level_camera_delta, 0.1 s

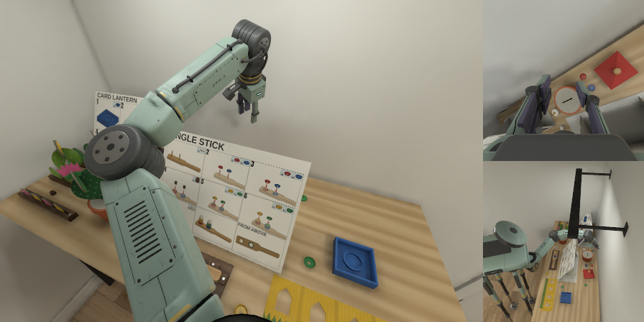R 26 280 617, 2 90 43, 56 35 -75, 45. Base. Camera 544, 0 62 78, 100 0 0

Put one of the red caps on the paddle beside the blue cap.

R503556502482505502500 B500500500
